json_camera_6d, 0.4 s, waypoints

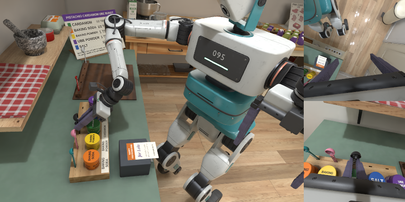R -298 98 800, -74 59 31, -19 -63 76, 13. L 262 133 453, -11 78 62, 64 53 -55, 128. Base. Camera 684, 11 -78 -62
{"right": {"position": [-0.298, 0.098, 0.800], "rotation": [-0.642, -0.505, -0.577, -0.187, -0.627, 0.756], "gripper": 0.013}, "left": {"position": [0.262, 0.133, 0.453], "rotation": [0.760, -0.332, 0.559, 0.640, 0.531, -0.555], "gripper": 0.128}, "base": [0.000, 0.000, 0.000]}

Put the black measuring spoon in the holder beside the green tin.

{"right": {"position": [-0.299, 0.098, 0.800], "rotation": [-0.642, -0.505, -0.577, -0.186, -0.627, 0.757], "gripper": 0.026}, "left": {"position": [0.262, 0.133, 0.453], "rotation": [0.759, -0.332, 0.559, 0.641, 0.531, -0.555], "gripper": 0.128}, "base": [0.000, 0.000, 0.000]}
